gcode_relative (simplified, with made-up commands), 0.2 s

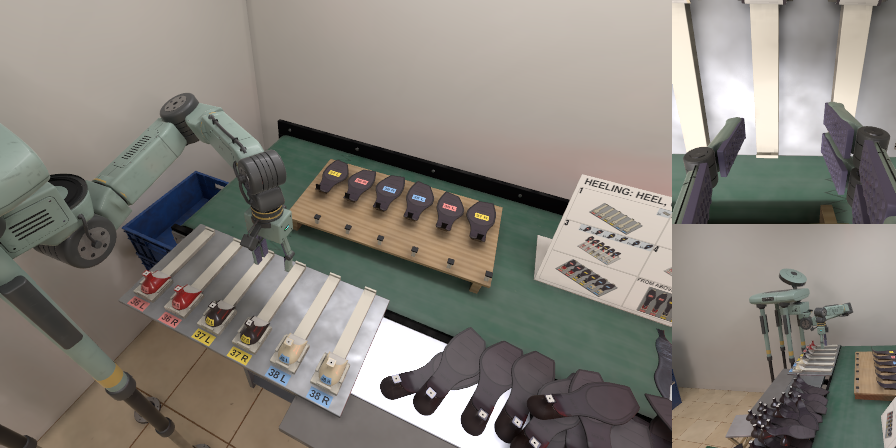R 470 -307 145, -1 -1 -100, -15 99 -1, 62. Base. Camera 100 -699 783, 60 37 -70, 55 -83 3

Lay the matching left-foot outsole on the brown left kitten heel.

G91 G1 X45.2 Y13.7 Z-0.2
